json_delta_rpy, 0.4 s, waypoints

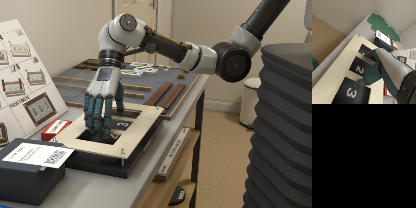R 527 -122 55, -10 6 -99, 51 86 0, 95, tips 15 -7 124, 21 103 125, 4 102 126, -13 102 122, -28 98 106. Base. Camera 649 740 434, -24 -90 -35, -97 25 3

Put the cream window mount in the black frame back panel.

{"arm": {"position": {"x": -0.2, "y": -0.3, "z": -14.1}, "grip": 0.83, "thumb": {"thumb_x": -0.1, "thumb_y": 11.6, "thumb_z": 1.9}, "index": {"index_x": 0.4, "index_y": -6.3, "index_z": 1.8}, "middle": {"middle_x": 0.2, "middle_y": -2.5, "middle_z": 0.3}, "ring": {"ring_x": 0.2, "ring_y": -2.5, "ring_z": 0.5}, "little": {"little_x": 0.0, "little_y": -0.1, "little_z": 0.1}}, "base": {"forward": -0.1, "left": 0.0, "turn_left": 0.0}}
